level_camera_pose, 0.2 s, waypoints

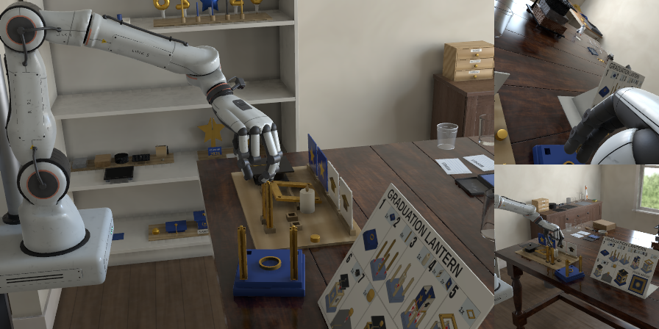R 0 577 1406, 3 99 -17, 74 -14 -65, 34, tips 21 39 177, 34 94 178, 9 94 178, -14 57 94, -30 55 85. Base. Camera 778, -1 37 93, 100 4 0
R500644601503599483574486435034t500500500i500500500m500500500r500500500l500500500 B500500500

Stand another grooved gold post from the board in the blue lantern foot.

R501644614496598481578491437034
